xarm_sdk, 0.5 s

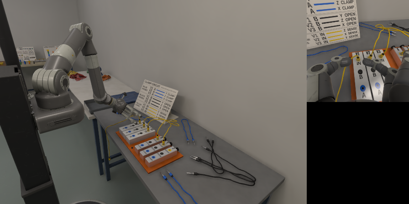R 558 131 1018, 80 -18 -57, -23 -97 -2, 28, tips 0 -29 157, 30 125 157, 0 23 160, -30 125 157. Base. Camera -30 -865 1619, 56 72 -41, 80 -60 3
arm.set_servo_cartesian([558.3, 130.9, 1018.3, -178.0, -55.2, -15.1])
arm.set_gripper_position(158)
arm.move_thumb(0.0, -28.9, 157.2)
arm.move_index(30.3, 124.6, 157.0)
arm.move_middle(0.0, 22.7, 159.9)
arm.move_ring(-30.3, 124.7, 156.8)
base.move(0.0, 0.0, 0.0)

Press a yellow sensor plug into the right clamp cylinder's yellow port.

arm.set_servo_cartesian([526.0, 171.9, 1062.9, -169.0, -29.0, -18.6])
arm.set_gripper_position(133)
arm.move_thumb(0.0, -24.6, 157.7)
arm.move_index(30.3, 123.9, 157.0)
arm.move_middle(0.0, 22.5, 159.9)
arm.move_ring(-30.3, 125.0, 156.4)
base.move(0.1, 0.0, 0.0)
